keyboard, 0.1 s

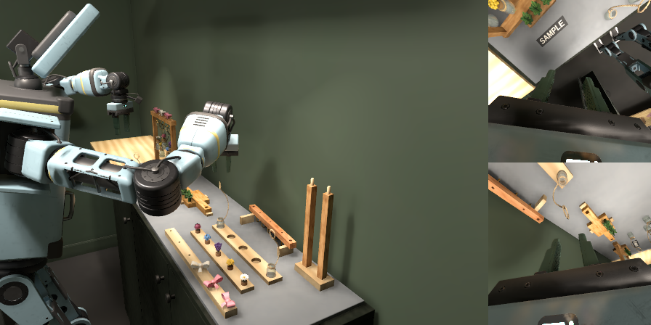R -70 383 1112, 1 90 45, -100 1 2, 32. L -514 367 1542, 0 100 -2, -35 -2 -94, 51. Base. Camera 602, 0 31 95, 100 -1 0

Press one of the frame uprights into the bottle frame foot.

R> d15 r13 s19 e4
